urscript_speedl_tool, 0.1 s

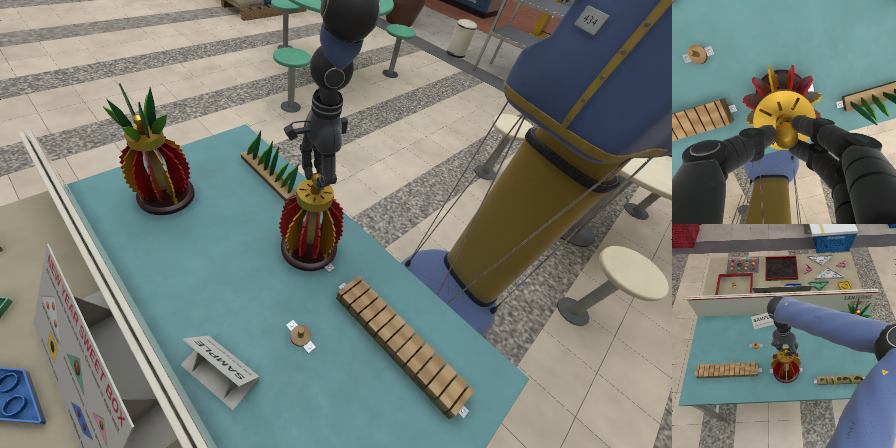R 26 523 592, 0 100 3, -38 -3 93, 14, tips 0 -20 176, 15 18 178, -15 17 178. Base. Camera 813, 10 76 65, 99 -13 0

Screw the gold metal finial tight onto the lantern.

speedl(in_tool([0.007, 0.000, 0.001, -0.01, -0.12, 1.88]), a=5)
rq_move(255)
set_thumb([0.000, 0.000, 0.000])
set_index([0.000, 0.000, 0.000])
set_middle([0.000, 0.000, 0.000])
set_base([0.000, 0.000, 0.00])
